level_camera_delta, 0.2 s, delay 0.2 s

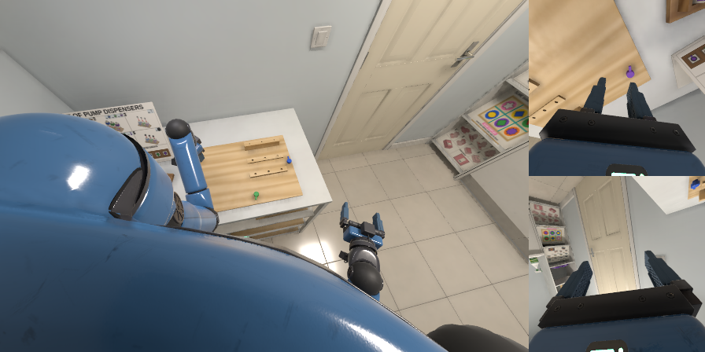R 331 593 184, 35 34 87, -93 0 37, 94. L -308 664 472, -8 97 22, -83 -19 52, 39. Base. Camera 817, 0 88 48, 100 0 0

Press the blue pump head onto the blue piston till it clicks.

R500500500 L600524514492488490500
